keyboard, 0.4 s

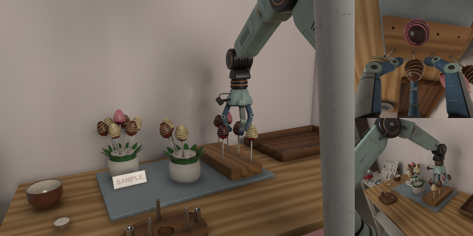R 214 263 941, 0 100 1, -1 -1 100, 52, tips 0 -34 147, 29 17 147, -29 17 146. Base. Camera 415, -1 22 98, 100 5 0

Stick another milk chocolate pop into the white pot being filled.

> x15 thumb 0 8 -1 index -8 -5 -1 middle 6 -3 0
